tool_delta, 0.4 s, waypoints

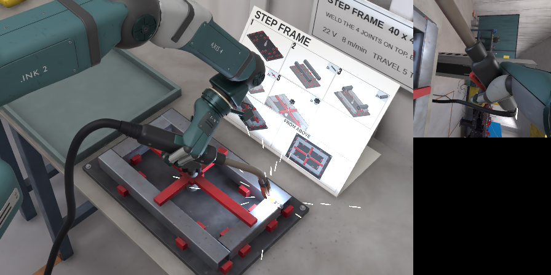R -75 818 700, -75 66 0, -11 -13 -99, 0, tips 18 26 128, 20 36 101, 5 40 100. Base. Camera 1886, 1 73 68, 100 -1 0

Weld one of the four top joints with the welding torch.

R497499500500500500500t499514498i500494494m501491488 B500500500
